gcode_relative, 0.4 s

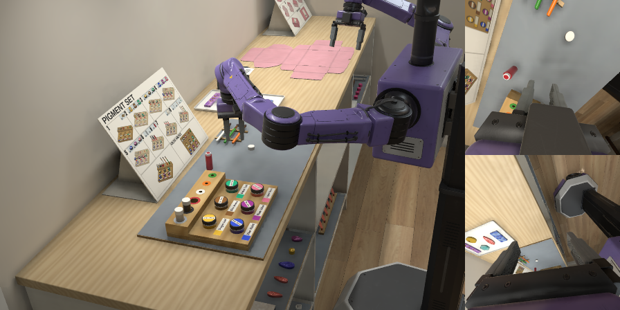R 401 -393 236, 2 39 -92, -100 6 0, 94. L 547 227 120, 0 -1 -100, -87 -49 0, 34. Base. Camera -206 1497 885, 45 -75 -49, -87 -49 -6

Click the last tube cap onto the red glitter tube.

T2 G91 G1 X6.2 Y-77.2 Z-43.9 A0.5 B0.4 C0.0 S33.9
